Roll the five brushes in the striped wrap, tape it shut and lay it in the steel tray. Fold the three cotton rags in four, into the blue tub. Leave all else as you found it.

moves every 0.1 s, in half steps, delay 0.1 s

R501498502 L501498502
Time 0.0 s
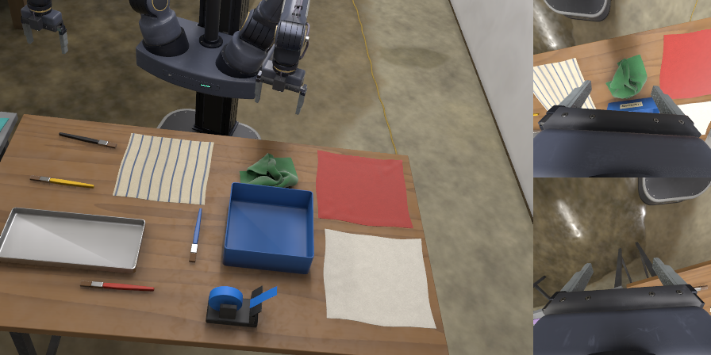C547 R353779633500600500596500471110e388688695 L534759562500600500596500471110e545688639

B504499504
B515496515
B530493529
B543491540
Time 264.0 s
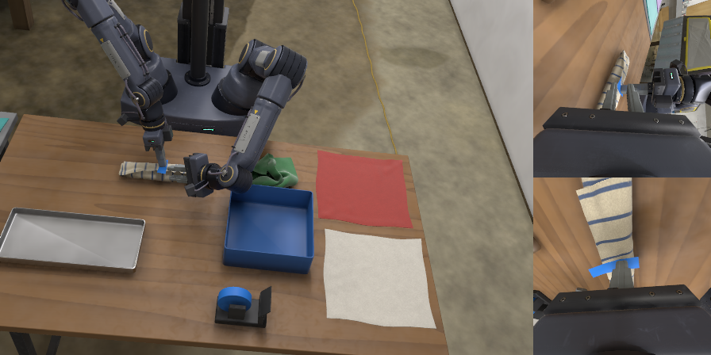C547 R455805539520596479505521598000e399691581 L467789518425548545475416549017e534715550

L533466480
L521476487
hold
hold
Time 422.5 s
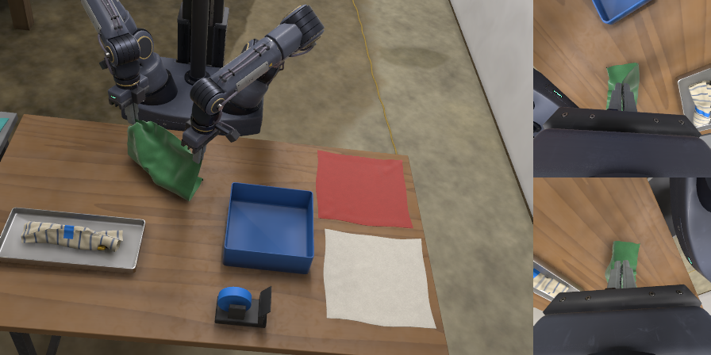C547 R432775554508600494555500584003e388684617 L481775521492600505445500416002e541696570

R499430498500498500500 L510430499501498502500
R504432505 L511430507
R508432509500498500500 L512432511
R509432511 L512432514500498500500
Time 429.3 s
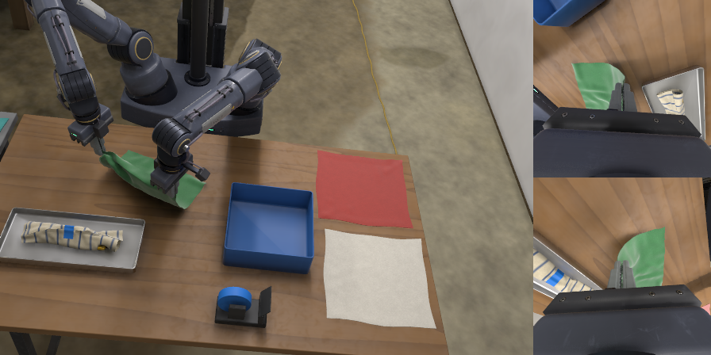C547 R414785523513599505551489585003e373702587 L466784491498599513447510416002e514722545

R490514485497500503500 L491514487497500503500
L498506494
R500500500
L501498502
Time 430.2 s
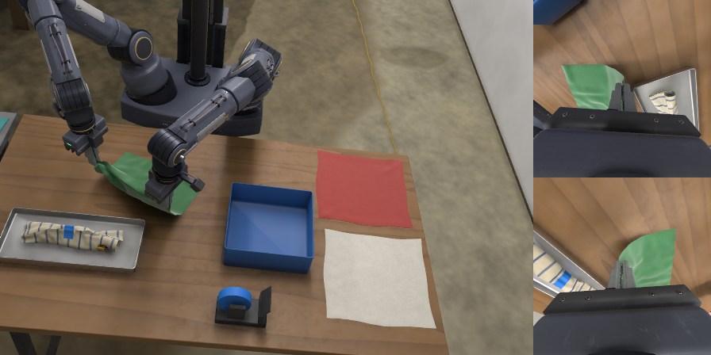C547 R412788520511599502551492586003e373703585 L464788488497599511448508415002e513723545

R502502509491490508500 L514502532487490503500
R503504513491490508500 L519506544487490503500
R502506514491490508500 L520506548490490503500
R504510517492490509500 L522508547490490503500
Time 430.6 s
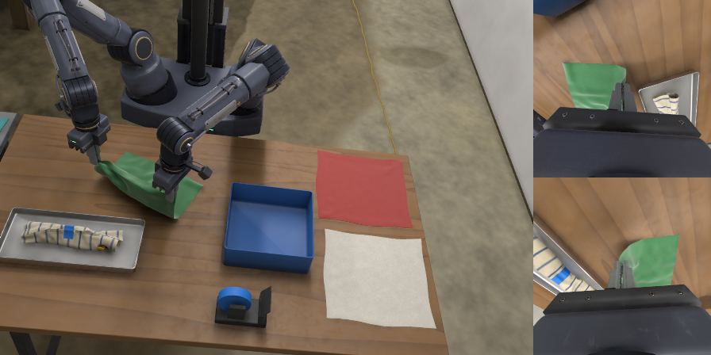C547 R412789522505600496544501590003e374701588 L467789496494600501455499411002e524713551

R507512523491494508500 L519512544490492503500
R511514528490498506500 L518514540490496503500
R516516534488500505500e503488519 L517516538490500506500
R520518538488500505500e504488517 L517518538490500506500e535482523
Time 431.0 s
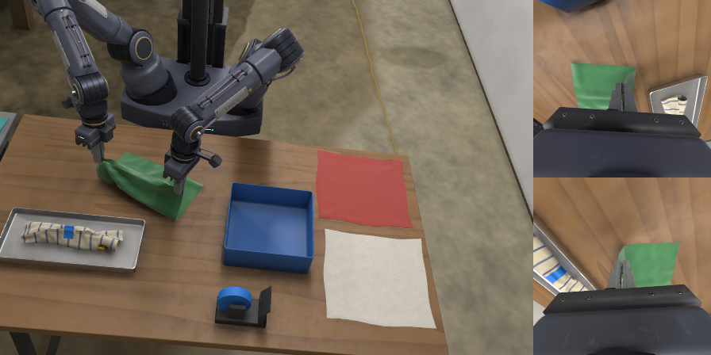C547 R414793528500599489542510590003e375698592 L471792505491599493458490410002e531705557

R518520540488500505500e511484517 L517520535490500506500
R518522537490500503500 L517522533488500505500
R516522534490500503500 L516522531488500505500
R516522531490500506500 L513522531490500506500
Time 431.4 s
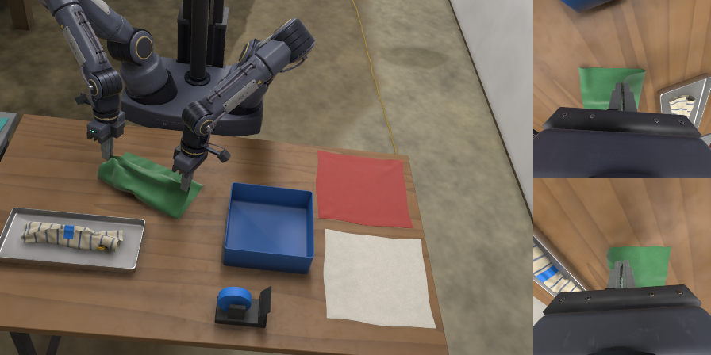C547 R418798536497598480541520589003e378694595 L475798513487598484459480411003e537701562

R513522528490500506500 L513522528490500506500
R512522527488500505500 L514522525488500505500
R509520523488500505500 L510520521488500505500
R510518521488500505500 L508520519488500505500
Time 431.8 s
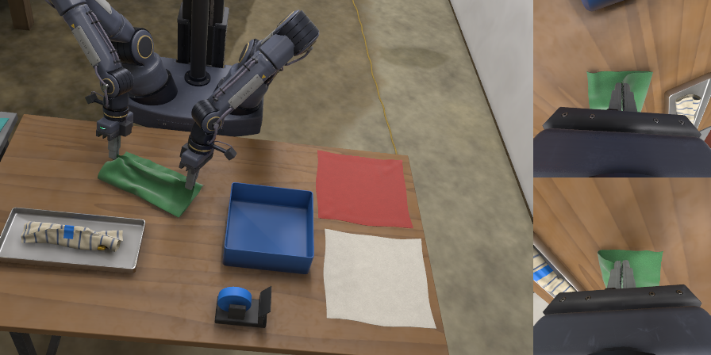C547 R420803541493596472541528587003e381693594 L477803517483596477460472413003e538698566

R509520516493500504500 L507520515493500504500
R506520513497502503500 L506518513
R505518512497500503500 L506518513497498500500
R505516512496500501500 L505516512496500501500
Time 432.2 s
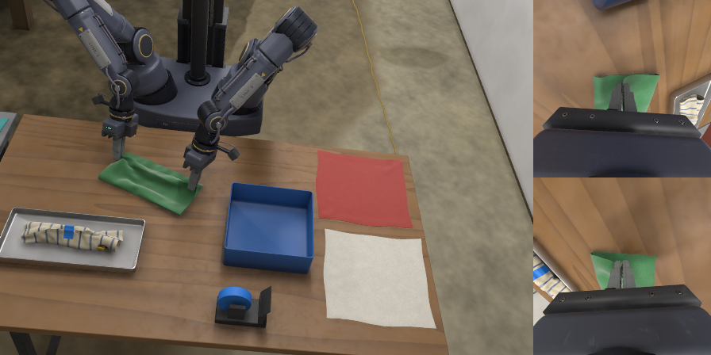C547 R422807544491595469540532586003e382694590 L478807520482595473461468414003e536697567

R505512509496500501500 L502512509
R504506505 L502508506497500503500
hold
R500500503
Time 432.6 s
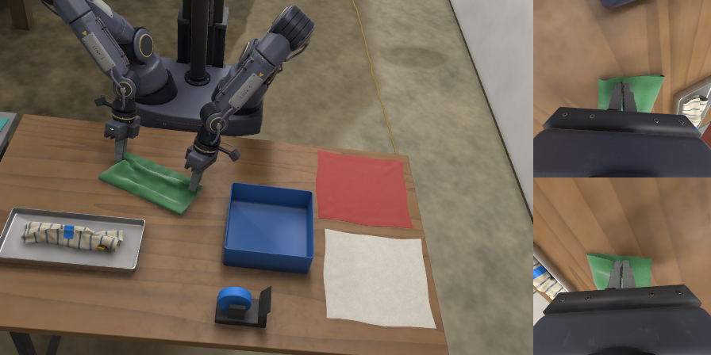C547 R422809545490594467540534585003e382695588 L479809521480594471461465415003e535697567

hold
L501498502
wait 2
R495500504498500501500 L501500502
R491500505498500501515 L501500502500500500514
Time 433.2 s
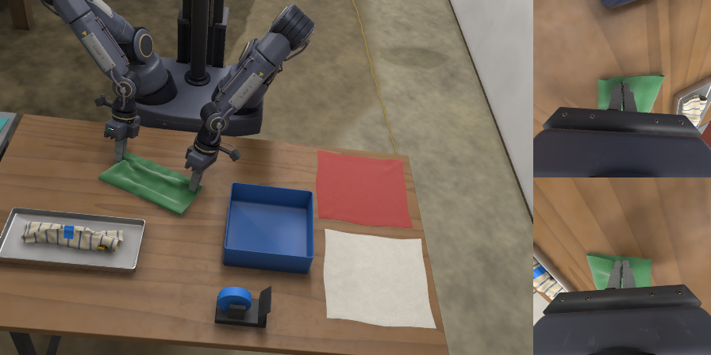C547 R422809545490594467540534585003e382695588 L479809521480594471461465415003e535697567

R494500505500500500507 L501500502500500500507
R498498504500500500515 L500498503500500500516
L501498504
R504498505500500500510 L502498506
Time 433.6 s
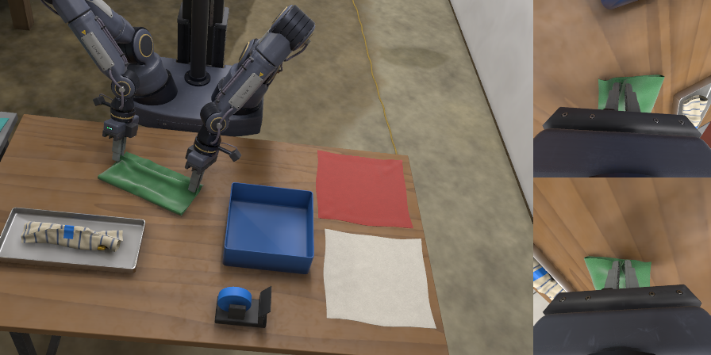C547 R421809545490594467540534585010e382695589 L479809522481594471461466415009e535697567

R505500512507500496500 L506500510506500495500
R507500518513500494500 L509500516513500494500
R510500521516500494500 L510500521518500493500
R512500524516500491500 L512502524516500491500
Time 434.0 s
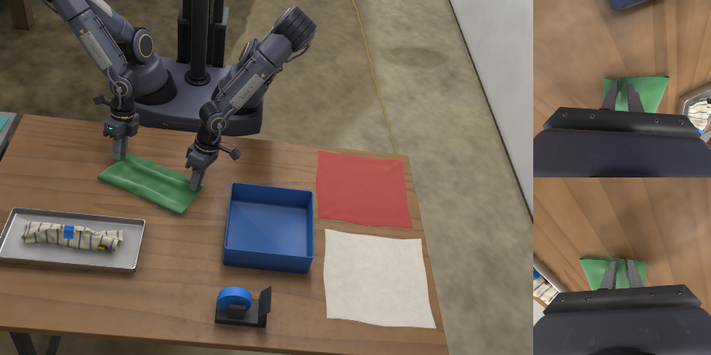C547 R423809549493596475541526587020e381694590 L480809525484597479460474412019e537698566

R514500525515500493500 L511500525513500494500
R512500524512498495503 L509498526512500495503
R514498525510498494500 L512498527512500495500
R512498527510500494500 L512500527512500495500
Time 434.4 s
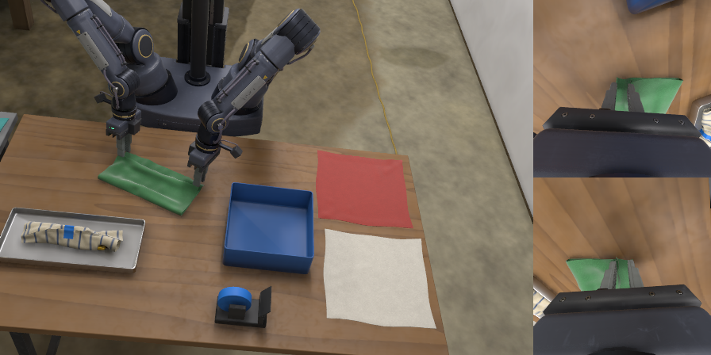C547 R425809554499599484542515590022e380695591 L483809530489599488459485410022e539698566

R508498522512500495500 L511498522512502495500
R506496516512500495509 L506494516510502494510
R502482506510500497500 L502480506509500495500
R497466497509500495509 L499466498509500495508
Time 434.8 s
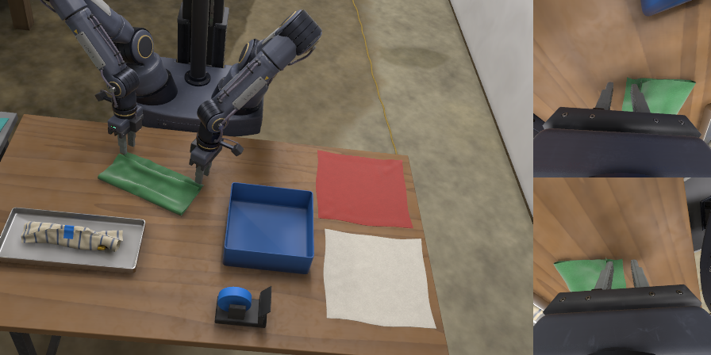C547 R426808557502600492542506591032e379695592 L484808533493600496458493410032e540699566

R498458494509500495500 L498458494509500495500
R498460494507500496500 L496460493507500496500
R500474497 L499476496504500499500
L500492500
